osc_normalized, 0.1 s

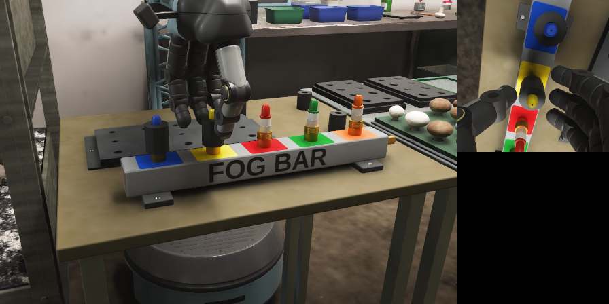R 826 -163 107, -1 -1 -100, -97 -23 1, 39, tips 0 -32 176, 30 30 178, 0 31 178, -30 30 178. Camera 1384 -299 293, -89 25 -39, 27 96 0

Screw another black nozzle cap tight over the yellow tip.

[0.001, 0.000, -0.004, -0.005, 0.000, 0.262, 0.49, 0.000, 0.000, 0.000, 0.000, 0.000, 0.000, 0.000, 0.000, 0.000, 0.000, 0.000, 0.000]
